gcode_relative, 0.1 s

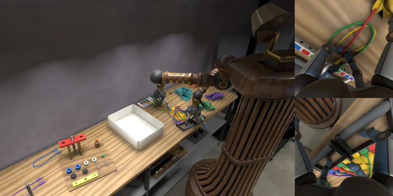R 338 238 19, 0 0 -100, 88 47 0, 163, tips 0 -148 155, 80 0 179, 0 34 132, -80 0 179. L 649 456 21, 0 0 -100, -87 -48 0, 163, tips 0 148 155, 18 0 180, 0 -34 132, -15 0 179. Base. Camera -901 1088 1170, 80 -26 -54, -28 -96 5

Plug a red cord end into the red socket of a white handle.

T1 G91 G1 X0.0 Y0.0 Z0.0 A0.0 B0.0 C0.0 S162.7
T2 G91 G1 X-0.1 Y0.3 Z-1.3 A0.0 B0.0 C0.0 S162.9
